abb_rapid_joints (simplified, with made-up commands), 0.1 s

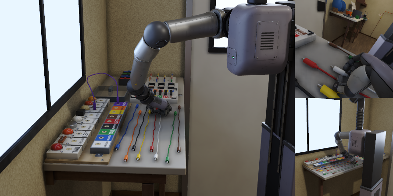R joints 88 -13 -40 92 -152 50 -9, 285 -374 -7, -10 -51 -86, -98 21 0, 10, tips 15 23 90, 14 56 92, 6 37 62, -8 34 56. Torso joints 828. Base. Camera 586 1248 543, -14 -95 -28, -99 15 0
MoveAbsJ [87.9,-13.0,-40.4,91.7,-151.6,50.0,-9.3], v10, fine, tool0;
g_MoveTo 10.2;
Set_thumb [15.5,23.4,89.5];
Set_index [14.4,55.6,91.6];
Set_middle [5.5,36.7,62.3];
Set_ring [-8.3,33.7,55.5];
Set_torso [828.4];
Set_base [0.0,0.0,0.0];

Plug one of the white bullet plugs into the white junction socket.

MoveAbsJ [87.5,-12.7,-40.4,91.3,-151.6,50.1,-9.3], v20, fine, tool0;
g_MoveTo 10.3;
Set_thumb [13.6,22.9,90.3];
Set_index [14.4,56.2,91.3];
Set_middle [5.5,36.7,62.4];
Set_ring [-8.3,33.6,55.2];
